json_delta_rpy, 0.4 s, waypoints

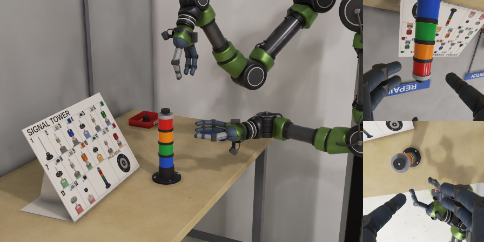R 578 13 363, 0 -1 -100, -56 -83 1, 50, tips 0 -34 145, 12 33 147, -12 33 146. L 531 56 173, 99 -14 0, 14 99 -1, 65, tips 0 42 146, 12 -40 146, -12 -40 146. Base. Camera 714 1618 744, -7 -94 -32, -100 8 -1

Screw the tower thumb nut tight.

{"done": true}
